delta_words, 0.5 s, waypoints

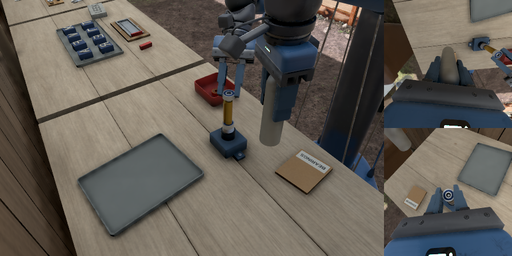R 58 408 572, -18 69 -70, -97 0 25, 28. L 118 317 396, 0 100 1, -23 -1 97, 37. Base. Camera 591, -5 67 74, 100 7 0

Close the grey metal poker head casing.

R right 1 down 26 away 1 tipaway 1 close 28 L up 1 close 10 B500500500
